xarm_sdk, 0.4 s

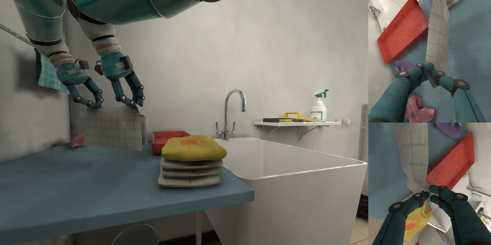R 605 134 199, 48 -25 -84, 78 -32 54, 0, tips 0 -9 145, 12 7 147, -12 8 147. L 669 299 199, 26 -45 -85, -83 34 -43, 0, tips 0 5 143, 12 0 145, -12 -7 146. Base. Head -3 3. Camera 194 -5 156, 100 -5 -5, -5 -100 0
right.set_servo_cartesian([605.1, 133.6, 198.7, 147.1, 2.6, 66.2])
right.set_gripper_position(0)
right.move_thumb(0.0, -8.5, 144.5)
right.move_index(11.5, 6.9, 146.6)
right.move_middle(-11.5, 7.5, 146.8)
left.set_servo_cartesian([669.1, 298.8, 198.6, -153.1, -16.7, -120.5])
left.set_gripper_position(0)
left.move_thumb(0.0, 5.0, 142.8)
left.move_index(11.5, -0.1, 145.1)
left.move_middle(-11.5, -6.6, 146.1)
base.move(0.0, 0.0, 0.0)
head.move(-2.9, 2.8)

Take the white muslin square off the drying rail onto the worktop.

right.set_servo_cartesian([603.3, 135.2, 182.4, 147.6, 2.4, 65.2])
right.move_thumb(0.0, 15.4, 130.6)
right.move_index(11.5, -12.9, 135.7)
right.move_middle(-11.5, -13.4, 135.8)
left.set_servo_cartesian([670.3, 299.8, 183.5, -153.1, -16.2, -122.0])
left.move_thumb(0.0, -1.2, 139.8)
left.move_index(11.5, 5.5, 142.5)
left.move_middle(-11.5, 1.9, 142.3)
head.move(-2.8, 2.9)
